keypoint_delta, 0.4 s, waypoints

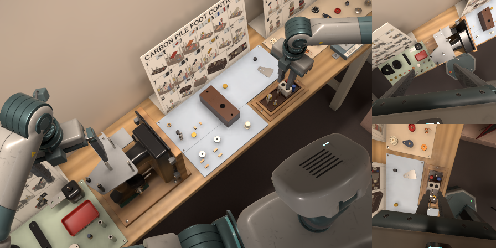R 237 1163 714, 0 100 0, 68 0 -74, 25. L -337 860 321, 0 100 0, 94 0 33, 128. Base. Camera 1260, -8 90 44, 100 9 0

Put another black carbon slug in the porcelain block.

R343493444489499486511499516 L499500500 B500500500
